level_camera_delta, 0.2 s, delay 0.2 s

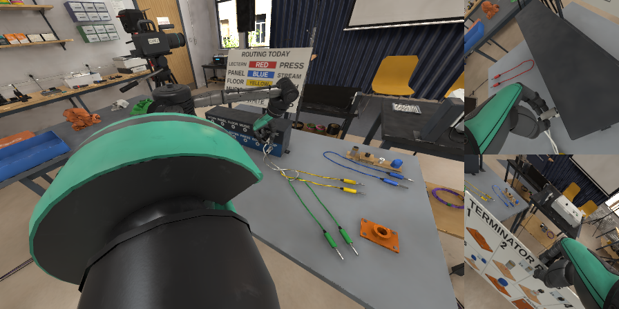R 624 108 -200, -6 100 -2, 41 5 91, 0, tips 16 40 125, 21 53 126, 5 51 123, -12 48 122, -27 48 108. L 114 374 535, 21 97 -9, 84 -23 -49, 13, tips 14 -32 125, 23 -59 126, 5 -60 126, -10 -43 56, -22 -42 51. Base. Head 69 37. Camera 480, -6 63 77, 100 9 0

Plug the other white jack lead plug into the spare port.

R499499499500500500500t500533483i498476488m500492495r501496498l500500501 L486500479501497499510t500504500i500493500m500494500r500501503l500501503 B500500500 E500500
